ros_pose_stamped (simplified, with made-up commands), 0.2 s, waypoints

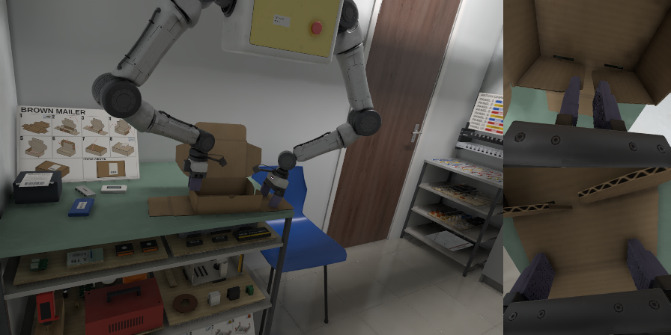R 103 -117 840, 2 31 -95, 100 -8 0, 94. L 129 188 898, 1 7 -100, -100 7 -1, 20. Base. Camera -872 464 1332, 85 -42 -31, -40 -91 13
right_pose: {position: {x: 0.1035, y: -0.1172, z: 0.8396}, orientation: {x: -0.726, y: -0.670, z: -0.115, w: 0.106}}
right_gripper: {position: 0.0938}
left_pose: {position: {x: 0.1291, y: 0.1876, z: 0.8985}, orientation: {x: -0.681, y: 0.731, z: 0.022, w: 0.027}}
left_gripper: {position: 0.0200}
base: {forward: 0.0000, left: 0.0000, turn_left: 0.000}

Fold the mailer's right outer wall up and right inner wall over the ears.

right_pose: {position: {x: 0.1036, y: -0.1182, z: 0.8288}, orientation: {x: -0.726, y: -0.669, z: -0.115, w: 0.108}}
right_gripper: {position: 0.0940}
left_pose: {position: {x: 0.1299, y: 0.1884, z: 0.8938}, orientation: {x: -0.681, y: 0.732, z: 0.023, w: 0.024}}
left_gripper: {position: 0.0169}
base: {forward: 0.0000, left: 0.0001, turn_left: 0.000}
